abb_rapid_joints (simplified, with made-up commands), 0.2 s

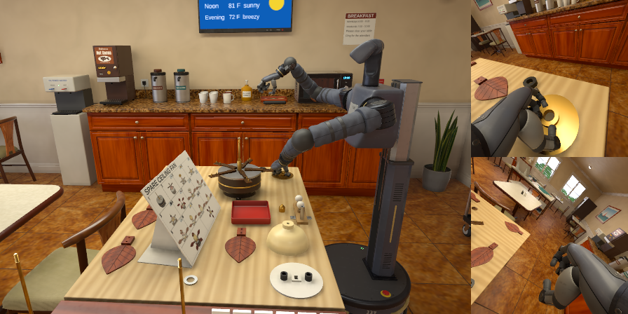R joints 74 70 -36 112 71 -90 32, 520 -370 1174, 17 0 -98, 98 0 17, 16, tips 18 25 107, 17 69 108, 7 44 74, -10 40 66, -22 39 60. L joints 75 12 -115 93 42 -24 77, 424 -136 761, -28 -31 -91, -74 67 0, 22, tips 16 -21 107, 17 -72 107, 7 -44 69, -10 -40 61, -21 -40 55. Torso joints 672. Base. Camera 568 1567 1437, 7 -95 -32, -100 -7 -1
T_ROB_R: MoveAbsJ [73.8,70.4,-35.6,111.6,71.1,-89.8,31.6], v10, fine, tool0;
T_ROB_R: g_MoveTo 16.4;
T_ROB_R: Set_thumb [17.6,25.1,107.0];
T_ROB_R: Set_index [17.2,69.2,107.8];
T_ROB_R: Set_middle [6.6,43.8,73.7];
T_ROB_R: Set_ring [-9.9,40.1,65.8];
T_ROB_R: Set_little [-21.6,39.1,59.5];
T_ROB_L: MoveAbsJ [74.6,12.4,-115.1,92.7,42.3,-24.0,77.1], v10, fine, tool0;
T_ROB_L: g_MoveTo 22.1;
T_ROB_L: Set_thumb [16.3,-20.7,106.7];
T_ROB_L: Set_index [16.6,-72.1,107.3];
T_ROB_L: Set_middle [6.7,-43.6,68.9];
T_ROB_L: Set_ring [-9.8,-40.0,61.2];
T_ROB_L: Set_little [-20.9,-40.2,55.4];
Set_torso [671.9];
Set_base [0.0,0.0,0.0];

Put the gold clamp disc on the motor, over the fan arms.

T_ROB_R: g_MoveTo 16.5;
T_ROB_R: Set_thumb [17.9,24.4,106.2];
T_ROB_R: Set_index [18.0,69.5,107.6];
T_ROB_R: Set_middle [6.6,43.9,73.3];
T_ROB_R: Set_ring [-9.9,40.1,66.0];
T_ROB_R: Set_little [-21.4,39.1,59.5];
T_ROB_L: MoveAbsJ [74.5,12.4,-115.1,92.7,42.1,-24.0,77.1], v10, fine, tool0;
T_ROB_L: g_MoveTo 7.3;
T_ROB_L: Set_thumb [17.5,-35.4,102.4];
T_ROB_L: Set_index [18.7,-58.0,102.0];
T_ROB_L: Set_middle [6.7,-43.6,65.9];
T_ROB_L: Set_ring [-9.8,-40.0,58.7];
T_ROB_L: Set_little [-20.9,-39.9,54.1];
